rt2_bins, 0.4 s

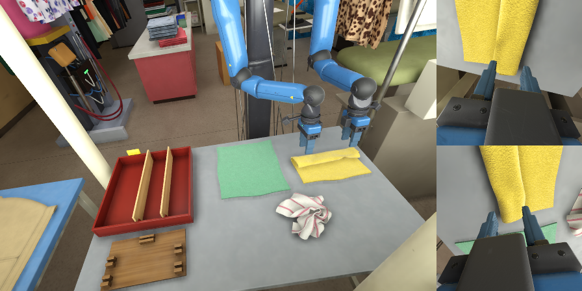R 422 -8 83, 12 -2 -99, 98 -14 12, 43. L 447 171 83, 11 -2 -99, -98 13 -12, 43. Base. Camera 978 -448 708, -74 11 -66, 24 96 -12

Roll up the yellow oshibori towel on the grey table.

0 128 128 128 128 127 128 137 127 128 128 128 126 128 139 128 128 128
